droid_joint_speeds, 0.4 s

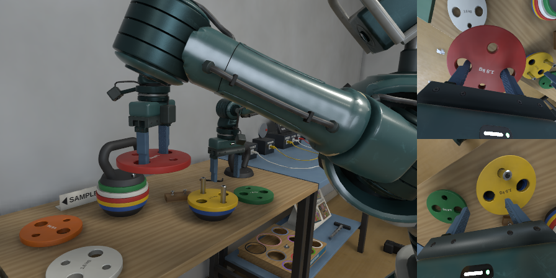R joints 99 43 -102 104 -86 82 -94, 459 -181 113, 1 0 -100, 45 89 0, 80. L joints 118 32 -108 90 -66 88 -120, 485 146 241, 0 -1 -100, 10 -99 1, 68. Torso joints 334. Base. Camera 92 659 412, 45 -87 -20, -89 -46 3

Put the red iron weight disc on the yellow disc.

[-0.09, 0.74, -0.18, 0.31, -0.25, -0.15, 0.09, 0.28, -0.34, -0.54, 0.03, -0.30, -0.15, -0.24, -0.35, 0.47, 0.006, 0.000, 0.000, 0.000]
